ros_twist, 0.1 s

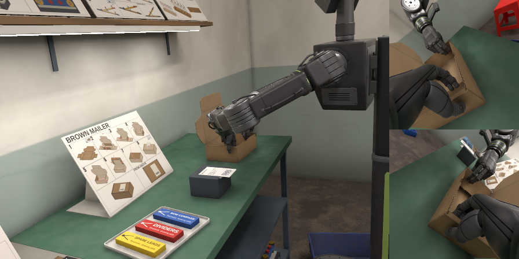R 500 -107 45, 1 -1 -100, 2 100 -1, 4, tips 11 26 105, 18 42 102, 4 44 101, -9 37 46, -19 35 43. L 491 101 56, 1 -6 -100, -19 98 -6, 31, tips 13 -19 104, 20 -61 105, 6 -64 105, -8 -34 52, -18 -33 47. Base. Camera -210 1387 517, 55 -80 -24, -83 -54 -9

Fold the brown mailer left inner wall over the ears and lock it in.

right_twist: {linear: {x: 0.000, y: 0.000, z: 0.000}, angular: {x: 0.00, y: 0.00, z: 0.00}}
right_gripper: {position: 0.000}
right_thumb: {thumb_x: 0.000, thumb_y: 0.000, thumb_z: 0.000}
right_index: {index_x: 0.000, index_y: 0.000, index_z: 0.000}
right_middle: {middle_x: 0.000, middle_y: 0.000, middle_z: 0.000}
right_ring: {ring_x: 0.000, ring_y: 0.000, ring_z: 0.000}
right_little: {little_x: 0.000, little_y: 0.000, little_z: 0.000}
left_twist: {linear: {x: -0.001, y: 0.011, z: -0.010}, angular: {x: 0.52, y: 0.12, z: 0.00}}
left_gripper: {position: 0.010}
left_thumb: {thumb_x: 0.001, thumb_y: -0.012, thumb_z: -0.002}
left_index: {index_x: -0.001, index_y: 0.016, index_z: 0.000}
left_middle: {middle_x: -0.010, middle_y: 0.016, middle_z: 0.001}
left_ring: {ring_x: 0.000, ring_y: 0.000, ring_z: 0.000}
left_little: {little_x: 0.000, little_y: 0.000, little_z: 0.000}
cmd_vel: {linear: {x: 0.000, y: 0.000}, angular: {z: 0.00}}
